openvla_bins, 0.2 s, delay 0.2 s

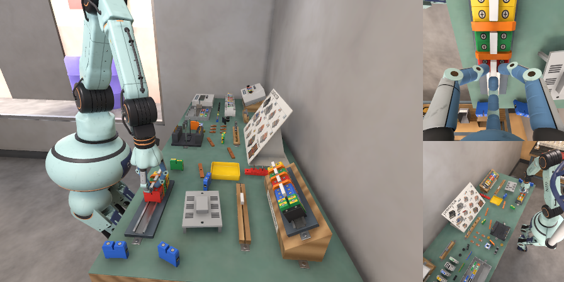R -196 145 671, -1 90 44, 83 25 -50, 16, tips 0 -16 146, 15 8 145, -13 7 146. Base. Camera 1328, 1 -90 -44

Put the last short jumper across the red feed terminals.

128 124 128 128 128 128 36 128 128 129 129 128 128 128 128 128 128 128 128
